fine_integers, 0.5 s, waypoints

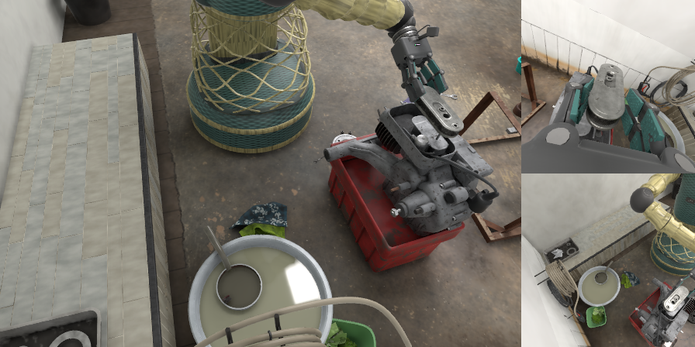R 620 334 570, 93 4 -37, 8 -99 9, 56. Camera 1211 -259 1193, -57 14 -81, 24 97 0
62005,33378,57028,25710,1752,17494,5624

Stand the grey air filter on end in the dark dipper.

67646,16062,55483,23561,7200,13004,4652
